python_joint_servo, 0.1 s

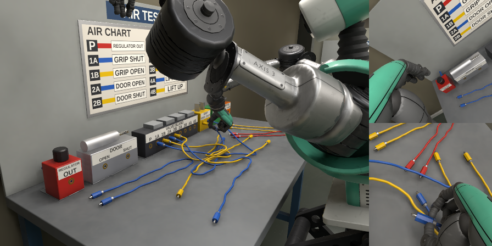R joints 122 40 -123 99 -94 94 17, 544 -270 63, 48 -8 -87, -64 -72 -28, 2, tips 18 34 107, 19 56 110, 7 45 63, -10 43 56, -22 42 51. L joints 132 46 -61 85 84 -115 37, 470 239 487, 0 0 -100, -100 0 0, 96, tips 15 12 123, 21 -106 124, 4 -106 125, -13 -107 122, -28 -104 102. Torso joints 197. Base. Camera 39 727 404, 54 -80 -27, -83 -56 0
right.servo_j([2.134, 0.704, -2.150, 1.724, -1.641, 1.633, 0.293])
right.gripper.move(0.002)
right.move_thumb(0.018, 0.034, 0.107)
right.move_index(0.019, 0.056, 0.110)
right.move_middle(0.007, 0.045, 0.063)
right.move_ring(-0.010, 0.043, 0.056)
right.move_little(-0.022, 0.042, 0.051)
left.servo_j([2.312, 0.795, -1.062, 1.487, 1.465, -2.011, 0.652])
left.gripper.move(0.096)
left.move_thumb(0.015, 0.012, 0.123)
left.move_index(0.021, -0.106, 0.124)
left.move_middle(0.004, -0.106, 0.125)
left.move_ring(-0.013, -0.107, 0.122)
left.move_little(-0.028, -0.104, 0.102)
torso.move(0.197)
base.move(0.000, 0.000, 0.000)

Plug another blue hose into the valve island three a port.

right.servo_j([2.144, 0.751, -2.136, 1.786, -1.705, 1.541, 0.202])
right.gripper.move(0.000)
right.move_thumb(0.019, 0.046, 0.101)
right.move_index(0.021, 0.042, 0.101)
right.move_middle(0.007, 0.044, 0.062)
right.move_little(-0.022, 0.042, 0.050)
